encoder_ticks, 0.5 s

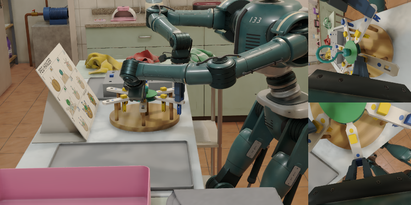R joints 94 22 -98 113 -90 84 -40, 367 -35 111, 2 -2 -100, -76 -65 -1, 17. L joints 78 10 -82 55 -54 79 7, 496 -68 128, -40 -65 -64, 33 55 -76, 0. Torso joints 385. Base. Camera 1038 1613 697, -31 -89 -32, -94 34 -3
3117,2302,931,3330,1019,2998,1592,17,2932,2160,1117,2669,1436,2947,2128,0,385,0,0,2048

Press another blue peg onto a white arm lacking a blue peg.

3116,2305,933,3335,1022,2995,1595,0,2937,2160,1117,2674,1436,2948,2137,0,383,0,0,2048
